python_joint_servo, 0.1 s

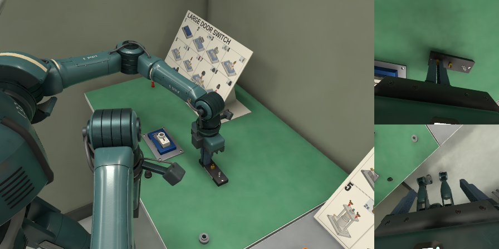R joints 88 31 -61 120 -77 115 -88, 337 -102 229, 0 0 -100, 0 -100 0, 110. L joints 83 40 -93 85 -94 83 72, 519 212 27, -1 0 -100, 43 -90 0, 5. Torso joints 380. Base. Camera 415 -424 721, 5 76 -65, 100 -6 1
right.servo_j([1.534, 0.537, -1.056, 2.093, -1.337, 2.011, -1.541])
right.gripper.move(0.110)
left.servo_j([1.456, 0.694, -1.619, 1.490, -1.645, 1.447, 1.250])
left.gripper.move(0.005)
torso.move(0.380)
base.move(0.000, 0.000, 0.000)

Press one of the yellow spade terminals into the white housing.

left.servo_j([1.489, 0.712, -1.601, 1.517, -1.624, 1.486, 1.256])
left.gripper.move(0.000)
